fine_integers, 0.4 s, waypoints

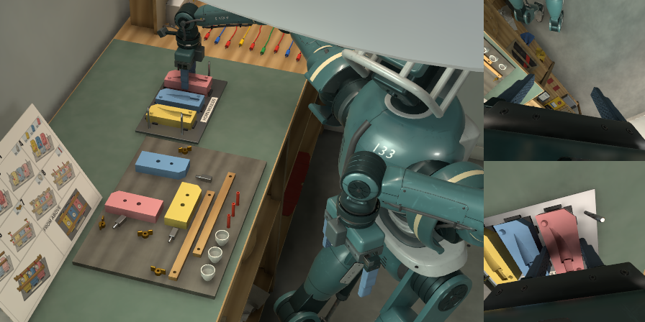R 218 -744 45, 0 0 -100, -64 -77 0, 56. L 323 262 345, 0 0 -100, 0 100 0, 110. Base. Camera 879 947 1336, -34 -67 -66, -91 42 4
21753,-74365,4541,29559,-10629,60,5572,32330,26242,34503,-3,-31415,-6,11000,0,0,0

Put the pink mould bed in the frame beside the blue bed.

21745,-74379,4049,29558,-10624,61,4578,32326,26276,34495,-9,-31419,-3,11000,-6,-8,0
